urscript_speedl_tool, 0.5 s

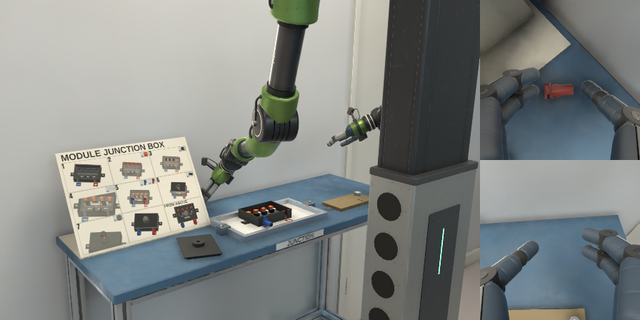R 370 374 1809, -52 58 63, 78 0 63, 50, tips 0 -34 145, 12 33 147, -12 33 147. L -132 531 1589, -62 79 0, 12 10 99, 48, tips 0 34 146, 12 -32 146, -12 -32 147. Base. Camera 1434, 0 24 97, 100 0 0

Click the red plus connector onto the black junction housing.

speedl(in_tool([0.000, 0.000, 0.000, 0.00, 0.00, 0.00]), a=5) # right
rq_move(154) # right
set_thumb([0.000, 0.000, 0.000]) # right
set_index([0.000, 0.000, 0.000]) # right
set_middle([0.000, 0.000, 0.000]) # right
speedl(in_tool([-0.023, 0.003, 0.033, 0.00, 0.00, 0.00]), a=5) # left
rq_move(158) # left
set_thumb([0.000, 0.000, 0.000]) # left
set_index([0.000, 0.000, 0.000]) # left
set_middle([0.000, 0.000, 0.000]) # left
set_base([0.000, 0.000, 0.000])
